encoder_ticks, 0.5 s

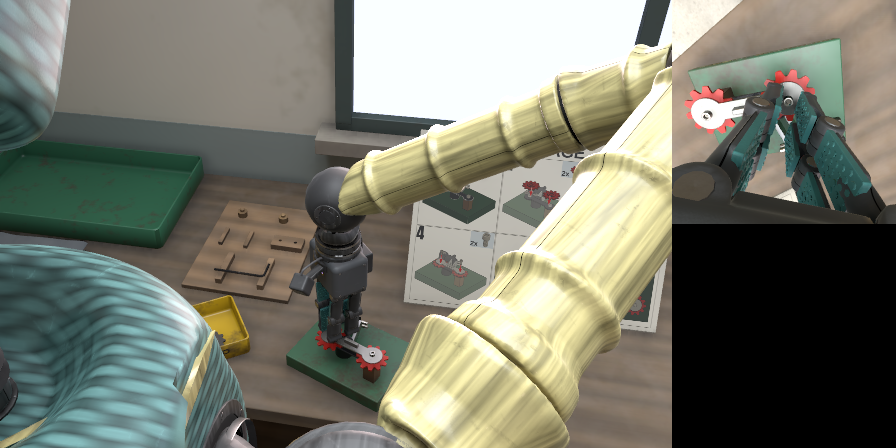R joints 117 37 45 125 -87 -56 132, 577 -134 98, 0 0 -100, 80 60 0, 15. Torso joints 662. Camera -182 -251 897, 77 12 -62, 15 -99 -1
3374,2474,2563,3475,1055,1413,3551,15,662

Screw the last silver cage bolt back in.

3360,2465,2583,3465,1056,1401,2979,15,660
